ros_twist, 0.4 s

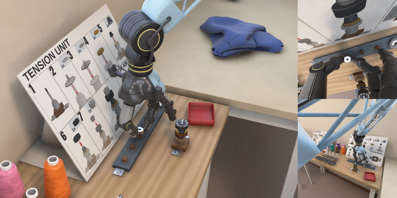R 724 -81 42, 0 0 -100, -50 -87 0, 17, tips 0 -21 176, 30 99 174, 0 19 178, -30 99 174. Camera 532 808 778, 15 -80 -58, -98 -20 2

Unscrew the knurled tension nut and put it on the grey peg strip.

twist: {linear: {x: 0.000, y: 0.001, z: -0.004}, angular: {x: 0.00, y: 0.00, z: 0.00}}
gripper: {position: 0.022}
thumb: {thumb_x: 0.000, thumb_y: -0.012, thumb_z: 0.001}
index: {index_x: 0.000, index_y: 0.000, index_z: 0.000}
middle: {middle_x: 0.000, middle_y: 0.014, middle_z: 0.001}
ring: {ring_x: 0.000, ring_y: -0.003, ring_z: -0.001}
